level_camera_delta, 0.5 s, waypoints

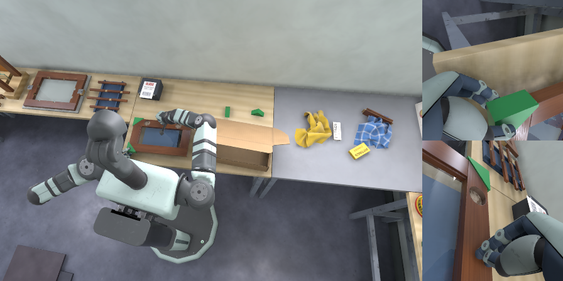R -331 1328 668, -2 100 2, -74 -3 67, 0, tips 12 41 102, 19 36 103, 3 37 103, -9 36 47. L -511 1351 513, 79 1 61, 2 -100 -1, 22, tips 13 -19 104, 19 -53 105, 5 -53 104, -9 -36 47. Base. Camera 1397, -4 92 38, 100 4 0

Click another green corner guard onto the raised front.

R503515495498499499500t503514494i498496497m501495497r500500500 L510499507500501500485t502475493i499510497m499510497r500500500 B500500500
